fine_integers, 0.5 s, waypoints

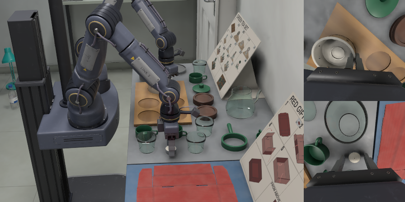R 371 -368 19, 0 0 -100, 0 -100 0, 60. L 396 70 39, 0 0 -100, 51 -86 0, 6. Base. Camera 264 -1587 871, 3 88 -48, 100 -6 -3
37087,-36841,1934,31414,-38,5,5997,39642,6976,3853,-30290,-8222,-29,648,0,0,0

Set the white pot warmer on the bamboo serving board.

37118,-36822,1957,31408,-38,8,3097,39681,6969,3595,-30304,-8202,-58,2046,6,-12,-1
